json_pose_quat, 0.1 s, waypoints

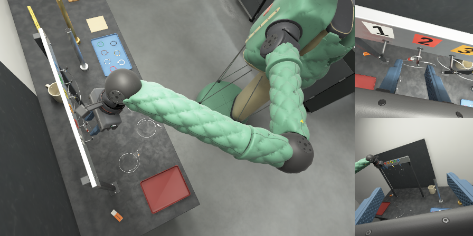R 684 -106 727, 37 93 -7, 92 -37 -12, 110. L 630 879 531, 39 38 -84, 70 -71 0, 40. Camera 407 1018 1198, -2 -37 -93, -93 -33 15
{"right": {"position": [0.684, -0.106, 0.727], "rotation": [0.417, -0.630, -0.373, -0.539], "gripper": 0.110}, "left": {"position": [0.630, 0.879, 0.531], "rotation": [0.107, -0.886, -0.364, -0.265], "gripper": 0.040}}

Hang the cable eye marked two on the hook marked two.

{"right": {"position": [0.684, -0.105, 0.727], "rotation": [0.417, -0.629, -0.373, -0.539]}, "left": {"rotation": [0.107, -0.886, -0.364, -0.266]}}
